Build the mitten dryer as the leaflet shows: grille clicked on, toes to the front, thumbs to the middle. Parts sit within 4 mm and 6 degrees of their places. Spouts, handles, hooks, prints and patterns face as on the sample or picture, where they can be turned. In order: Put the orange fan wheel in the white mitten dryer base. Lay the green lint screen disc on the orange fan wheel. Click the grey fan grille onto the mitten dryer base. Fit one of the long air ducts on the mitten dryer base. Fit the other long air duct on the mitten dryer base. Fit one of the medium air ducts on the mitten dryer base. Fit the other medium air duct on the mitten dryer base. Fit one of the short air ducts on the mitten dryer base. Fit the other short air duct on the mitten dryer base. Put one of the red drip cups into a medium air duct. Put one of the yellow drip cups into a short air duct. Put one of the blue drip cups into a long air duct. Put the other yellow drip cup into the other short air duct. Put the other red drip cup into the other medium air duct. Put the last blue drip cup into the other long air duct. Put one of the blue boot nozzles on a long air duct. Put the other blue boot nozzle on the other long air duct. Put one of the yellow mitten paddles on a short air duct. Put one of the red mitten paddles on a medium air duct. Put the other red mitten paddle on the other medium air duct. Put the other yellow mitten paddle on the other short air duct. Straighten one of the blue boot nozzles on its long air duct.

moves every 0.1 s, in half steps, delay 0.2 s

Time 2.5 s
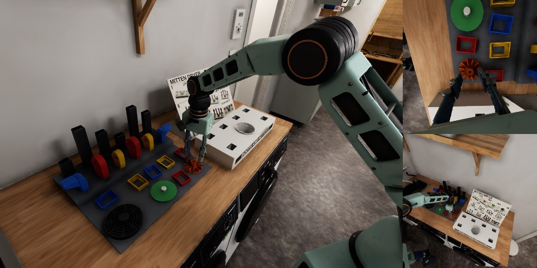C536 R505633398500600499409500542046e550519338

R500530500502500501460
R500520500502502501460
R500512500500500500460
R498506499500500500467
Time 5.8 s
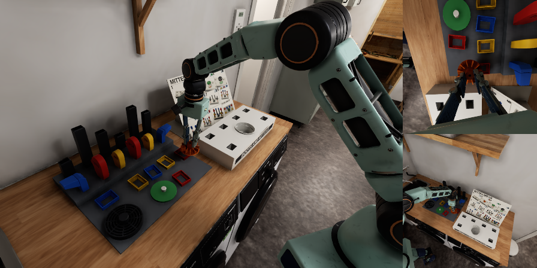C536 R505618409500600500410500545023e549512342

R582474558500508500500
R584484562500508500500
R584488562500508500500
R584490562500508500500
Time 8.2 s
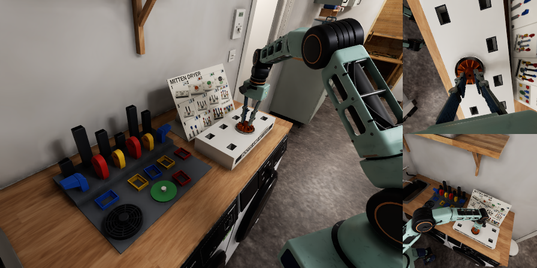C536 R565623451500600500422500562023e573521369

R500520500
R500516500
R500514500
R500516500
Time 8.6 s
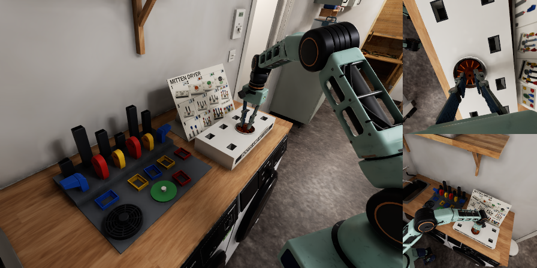C536 R565627451500600500422500562023e572523370

R500520500
R500526500
R500522500
hold
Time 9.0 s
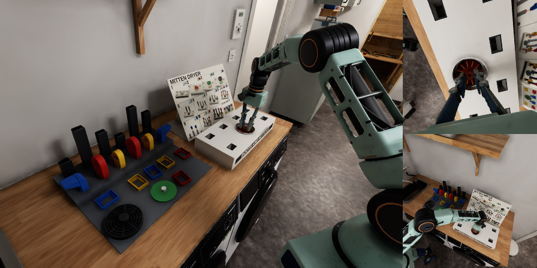C536 R565630451500600501421499562023e572524371

hold
hold
R500518500
R500528500
R500532500
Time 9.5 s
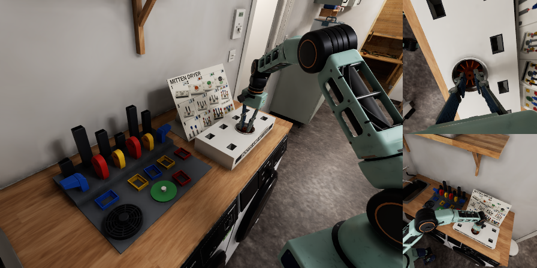C536 R565631451499600501421499562023e572524371

R500530500
R500522500
hold
R500512500
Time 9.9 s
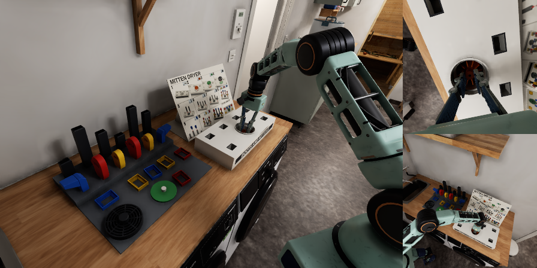C536 R565634451500600501421499562023e572526372

R500504500500500500512
hold
R500502500
hold
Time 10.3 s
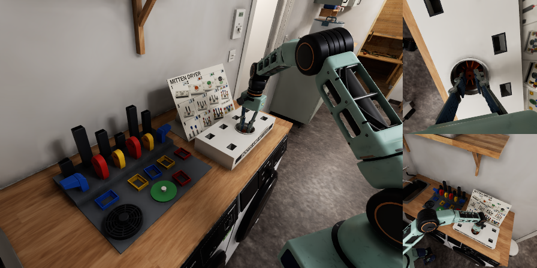C536 R565634451500600500421500562035e572526372

hold
hold
R500484500
R498464499500500500505
R494442494
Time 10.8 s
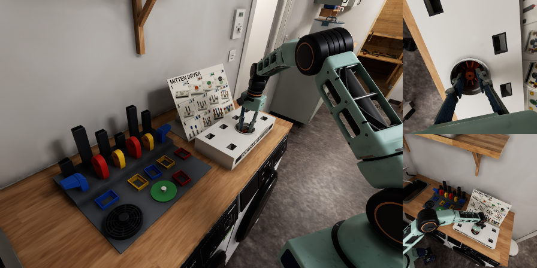C536 R565633451500600500421500562035e572525371

R486434485
R462450462
R437474436
R425494422498500499500e462466446
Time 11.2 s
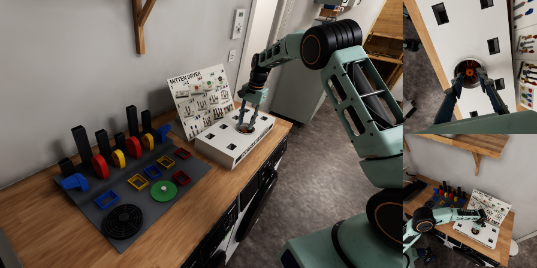C536 R562622448500600501422499562040e571518365

R424504420
R423510421
R423510421
R421510420
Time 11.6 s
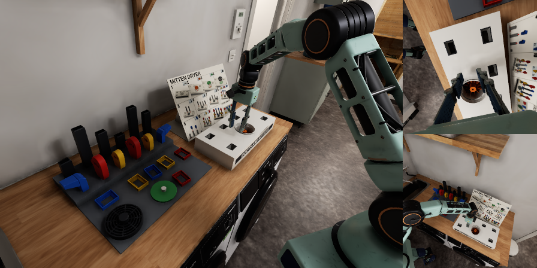C536 R546621432500600500422500562040e563511354

R422510419
R422510419
R423508421
R425508422
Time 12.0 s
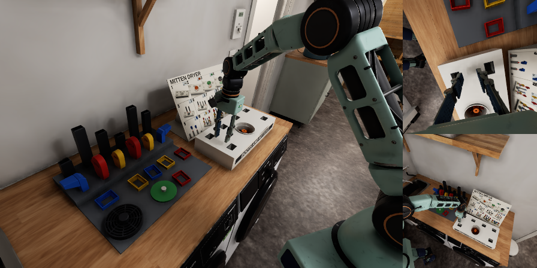C536 R529623415500600500422500562040e557507344

R423510421
R422510419
R423510421
R423510421
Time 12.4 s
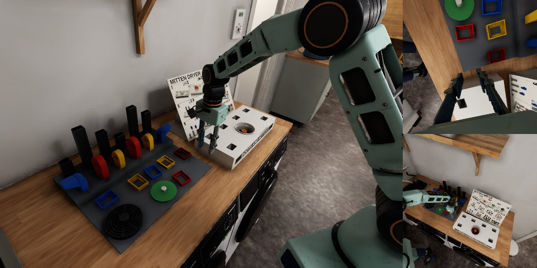C536 R512625398500600500422500562040e551507335

R423510421
R422510419
R425510422
R431520431
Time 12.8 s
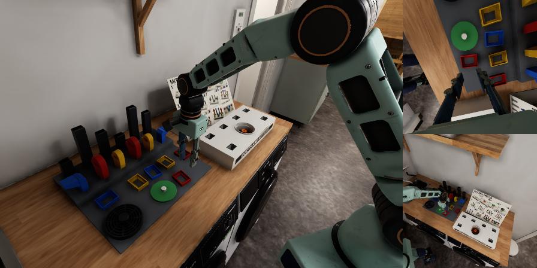C536 R495627381500600500422500562040e544508327

R445534443498500499500
R467538465
R486536485
R497520498
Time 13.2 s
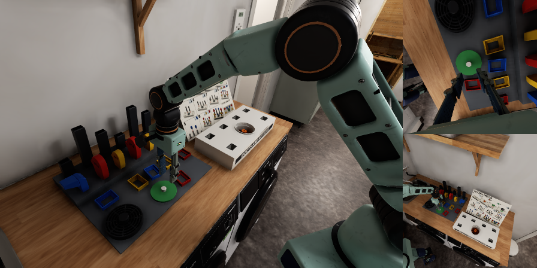C536 R481632367501600500422501562040e537514322

R500506500
hold
hold
R500512500
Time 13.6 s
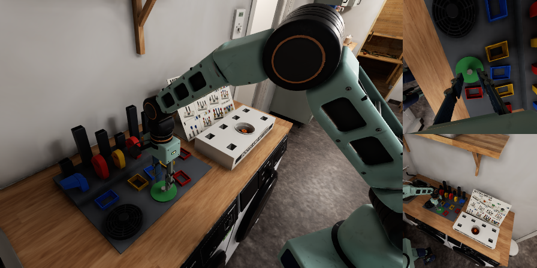C536 R480636366501600500422501562040e536515323

R500524500502502501500
R502530501
R500528500500500500474
R500522500
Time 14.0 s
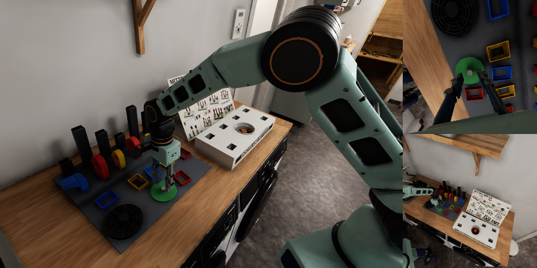C536 R480640366501600501422500563040e535517323

R500514500
hold
hold
hold
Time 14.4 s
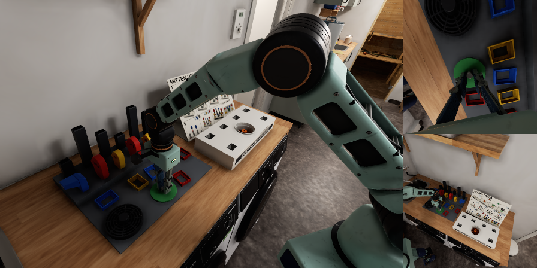C536 R480643366501600500422501562017e534518324

R502486501
R503466502
R512442511
R525430526
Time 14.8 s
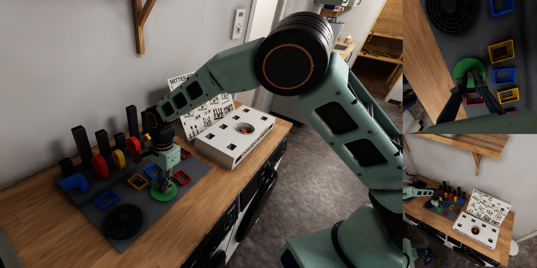C536 R480640366501600500422500562017e535516323

R545434546501500498500
R562450565
R570468575501500498500
R576480580502500497500
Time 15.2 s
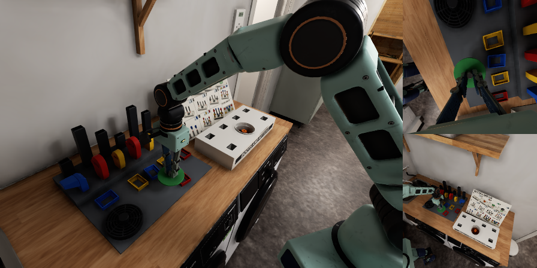C536 R490626375501600501422500562017e543509325

R577484579504500498500e524490523
R575484578504500498500
R575484578
R578484581502500497500
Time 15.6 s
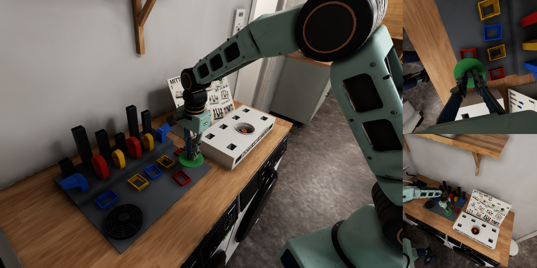C536 R506622392502600503422500562017e550506331

R578484581504500498500
R575484578504500498500
R577484579504500498500
R576486580504500498500
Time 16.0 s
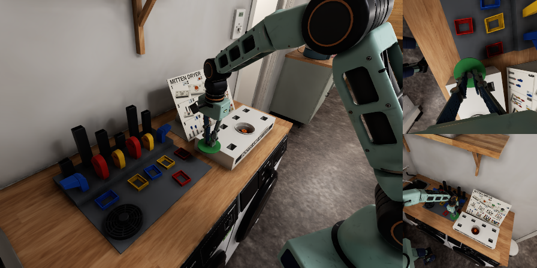C536 R523619409504600504422500562017e555505338

R576486580504500498500
R576484580
R577484579502500497500
R579484580504500498500
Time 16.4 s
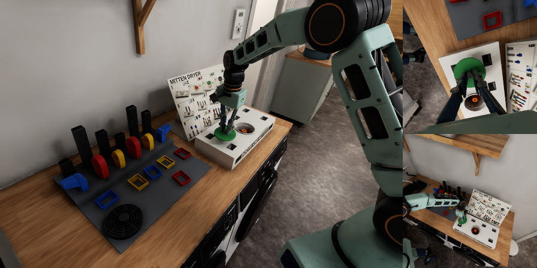C536 R540615426505600506422500562017e561507347

R577484579504498498500
R574488577504498498500
R564510569
R550532554
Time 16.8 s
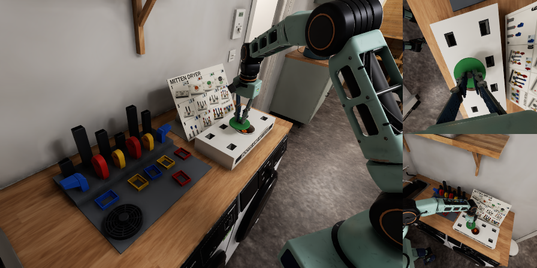C536 R557612443507599507421501562017e567512357

R527540529503500499500
R510536510
R501522498
hold
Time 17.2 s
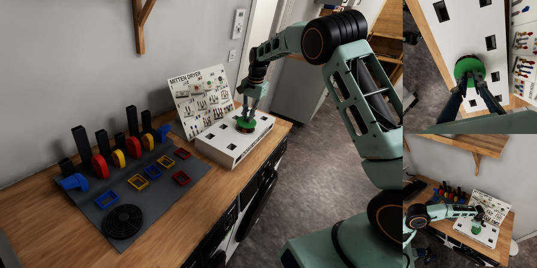C536 R565620451507599508421501562017e569517364

hold
hold
R500510500
R502518501
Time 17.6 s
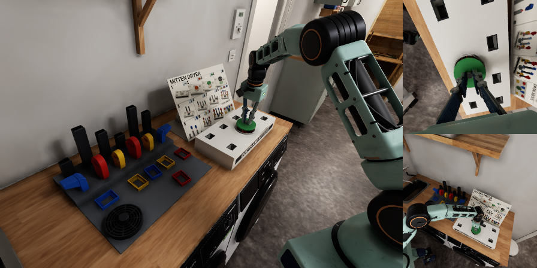C536 R564621451507599509421500562017e568517364

R500518500
R498510499
R498506496
R496504495499500502500
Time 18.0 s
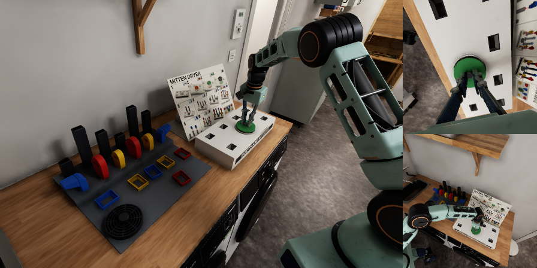C536 R564624451507599509421500562017e568519365

R496502495
R498500496496500502500
R498504499493500505500
R500508500489500507500
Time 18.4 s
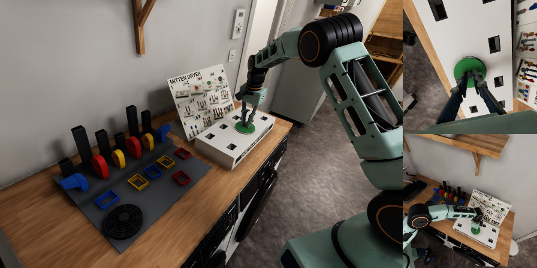C536 R564624450506600507421500562017e568519365

R502512501489500507500
R502514501492500507500
R502516501
R502516501
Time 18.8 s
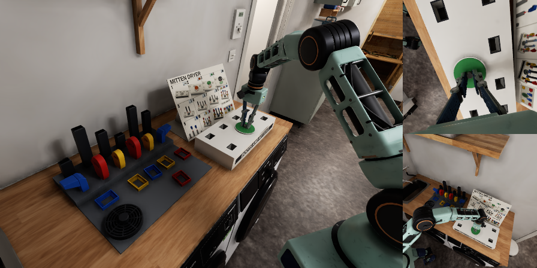C536 R564626450501600500421501562017e572522369

R501510503500500500500
hold
R502502501
hold
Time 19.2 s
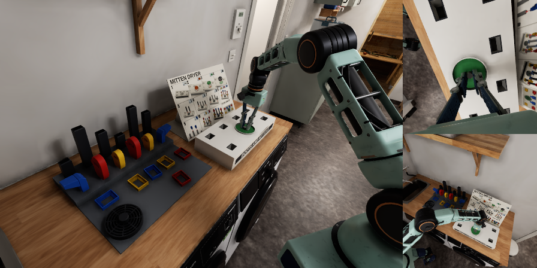C536 R564628451500600500421500562017e572524371

R502502501500500500512
R500500500
hold
hold
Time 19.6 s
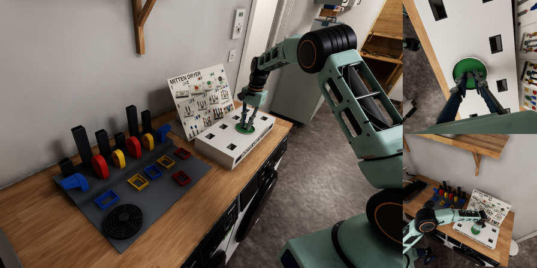C536 R565628451500600500421500562029e572524371

hold
hold
R500484500500500500521
R497466498
R484450484
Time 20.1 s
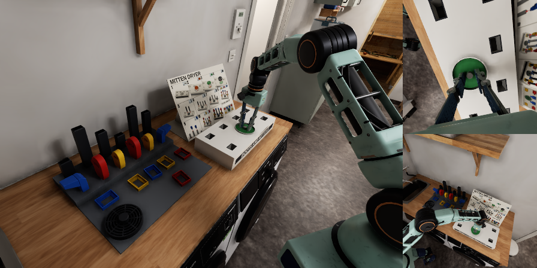C536 R564628451500600500421500562029e572523370

R469448466
R448466442500498500500
R433490427
R426504421
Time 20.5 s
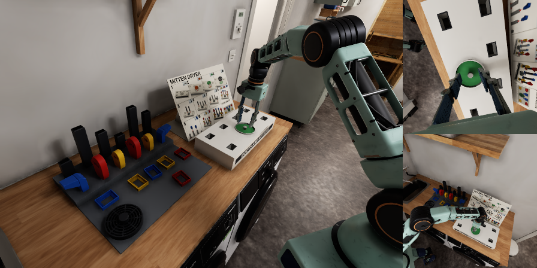C536 R560618446500600500421500562050e570515363

R424506420500498500500
R424506420
R427506419498498499500
R427506419498498499500
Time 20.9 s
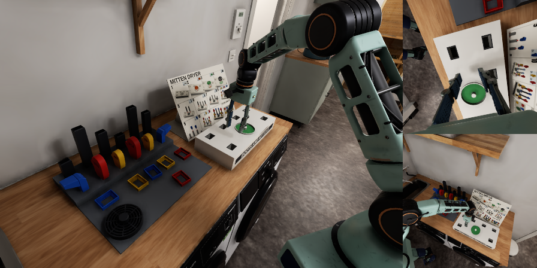C536 R543619429500600501420500560050e564508351

R424506420e470486453
R424506420500498500500e471490454
R426506421499496502500e476492457
R427506419e477494459
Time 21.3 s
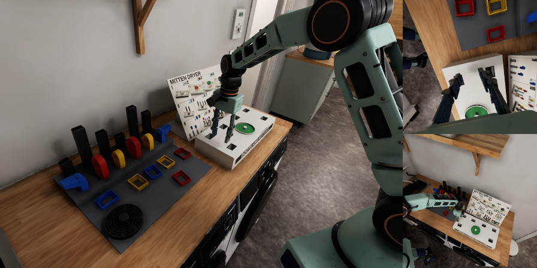C536 R527620411501600501420500559050e558505341

R427506419e476496461
R424506420498498499500
R426506421
R427506419500498500500
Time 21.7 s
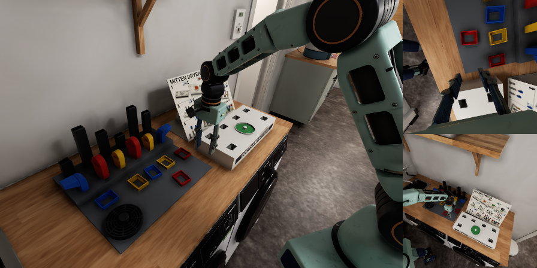C536 R508621392500600500418500558050e552504332

R427506419
R427506419500498500500
R426508421
R424506420499496502500
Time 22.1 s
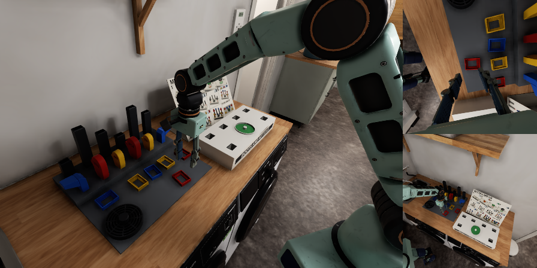C536 R494622377501600501418500557050e546506324

R426506421
R428506420
R427506419500498500500
R425506418
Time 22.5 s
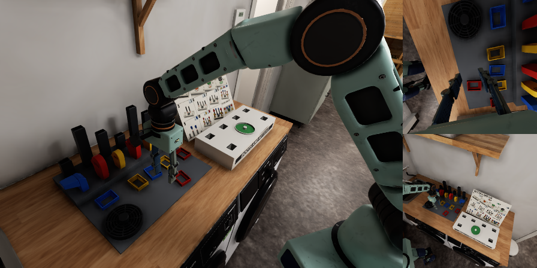C536 R478624359501600501417500555050e539510317

R427510422499498502500
R436520431499498502500
R446532441
R467538465
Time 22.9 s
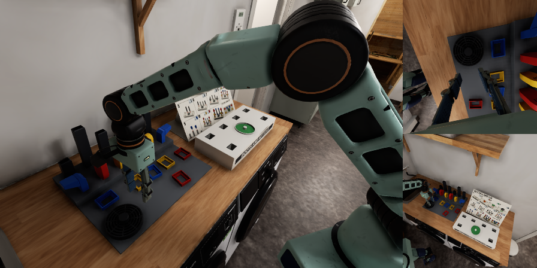C536 R460627341501600501416500554050e532517310

R486534485
R497518498
R500506500
hold
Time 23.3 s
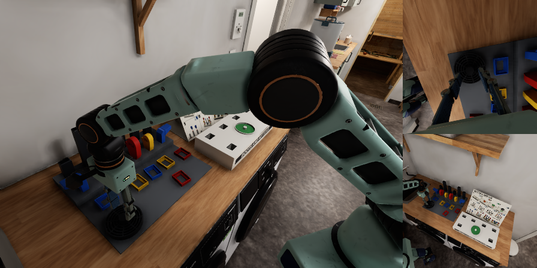C536 R455633336501600501416500554050e527522308

hold
R500512500
R500524500
R500532500
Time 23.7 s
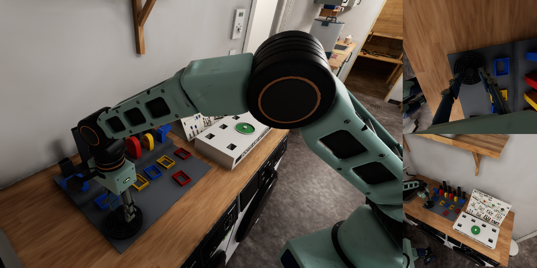C536 R455633336500600501416500554050e527522308

R500528500500498500460
R500522500500498500460
R500512500500500500460
R500506500500502500460
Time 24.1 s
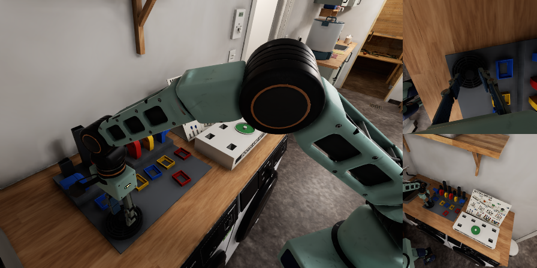C536 R455640336501600501415500553047e525525309

R500502500500500500470
hold
hold
hold
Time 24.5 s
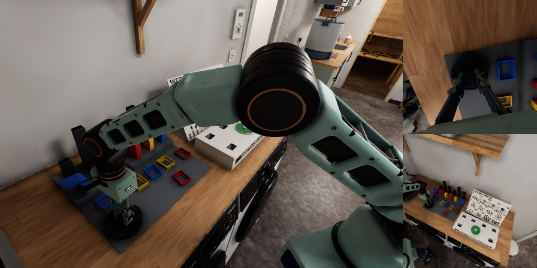C536 R455641336501600501415500553026e525526309

hold
R502486501
R504468505
R518450522
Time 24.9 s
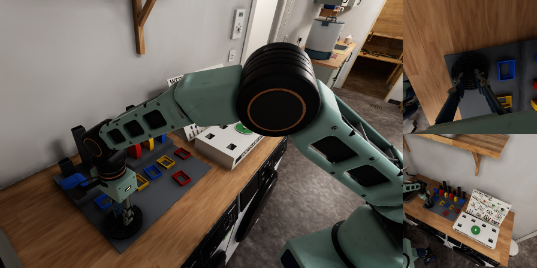C536 R455639336501600501415500553026e526525309

R536448541500502500500
R555458561500502500500
R568474574501502498500
R573484578502502497500
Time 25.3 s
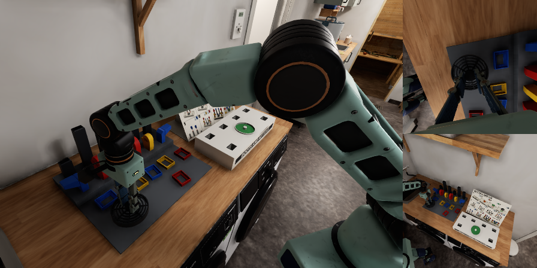C536 R463630344500600501416500554026e532516312

R574484579502502497500
R573482581
R573482581503502499500
R573484581
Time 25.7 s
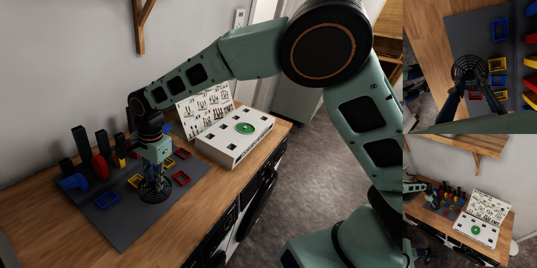C536 R479626361501600502416500555026e540510318

R574484579502502497500
R574484579502504497500
R574484579
R573484581503502499500
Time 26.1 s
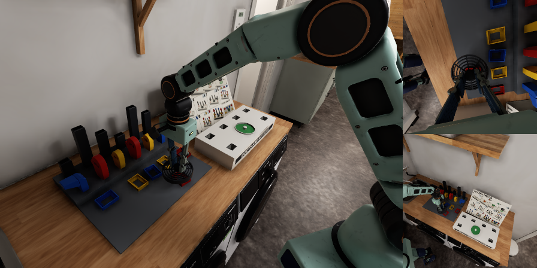C536 R496623378503600503418500557026e547505325

R573484581
R573484578501502498500
R573484578502502497500
R576484580504502498500
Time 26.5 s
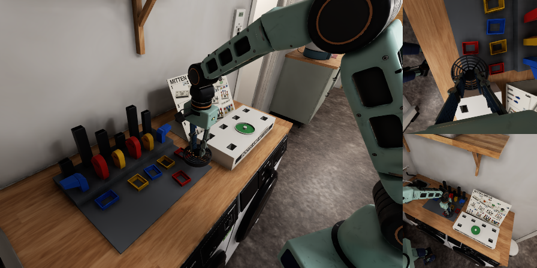C536 R514619397503600504418501558026e554503332

R574484579503502499500
R573482581503502499500
R573484581501502498500
R573486578501502498500e513512537
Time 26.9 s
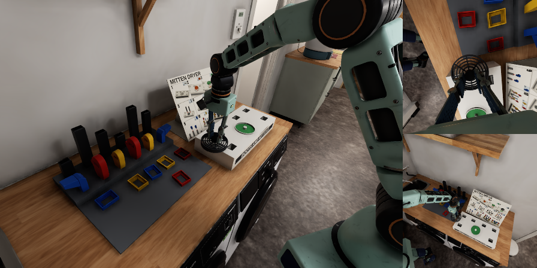C536 R528615412504600505419500559026e559504339

R573484581503504499500
R574484579
R574484579504502498500
R576484580
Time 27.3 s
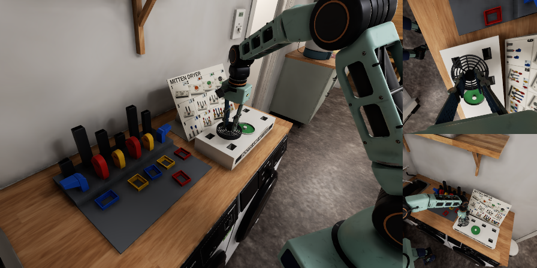C536 R544612429504600505420500560026e563506348

R573488578501502498500
R561510567501502498500
R548532553503502499500
R525540528
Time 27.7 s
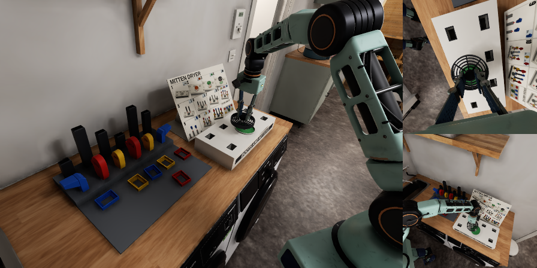C536 R560611446506600506421501562026e568513359

R508536509503500499500
R500522500
hold
hold
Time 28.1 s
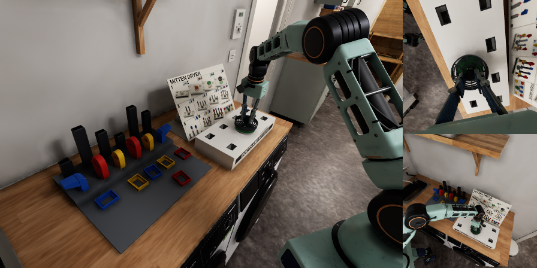C536 R563618449506600507421501562026e569516363

hold
R500508500500496500500
R500514500500492500500
R501516498500490500500
R501514498500492500500
